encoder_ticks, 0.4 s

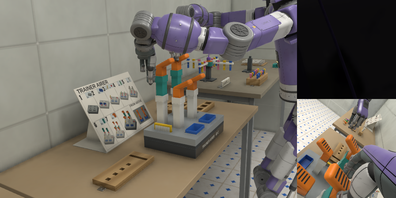R joints 100 31 -77 99 88 -63 -3, 474 28 363, 0 1 -100, 34 94 1, 35, tips 15 20 124, 23 70 125, 7 70 125, -10 43 55. L joints 84 48 -40 53 95 -100 -78, 531 366 332, 0 0 -100, -19 98 0, 20, tips 15 -29 124, 23 -64 126, 6 -64 125, -10 -40 66. Torso joints 499. Base. Camera 299 1413 563, 22 -94 -27, -98 -22 -4
3185,2398,1173,3180,3046,1331,2019,35,15,20,124,23,70,125,7,70,125,-10,43,55,3000,2597,1598,2646,3126,912,1164,20,15,-29,124,23,-64,126,6,-64,125,-10,-40,66,499,0,0,2048

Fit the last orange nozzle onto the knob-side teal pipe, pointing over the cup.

3185,2398,1172,3180,3046,1331,2019,45,15,16,124,23,76,125,7,77,125,-10,42,59,3000,2598,1598,2646,3126,912,1164,20,15,-29,124,23,-64,126,6,-65,126,-10,-40,66,499,0,0,2048
